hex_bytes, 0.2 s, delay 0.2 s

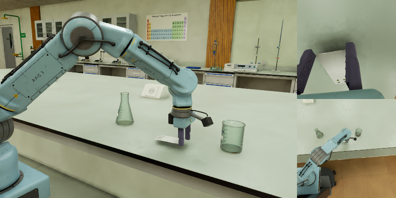R 118 290 684, 4 100 -3, -50 0 -87, 49. Camera 322, 0 21 98, 100 -2 0

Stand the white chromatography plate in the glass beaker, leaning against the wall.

9437916648109A5777622
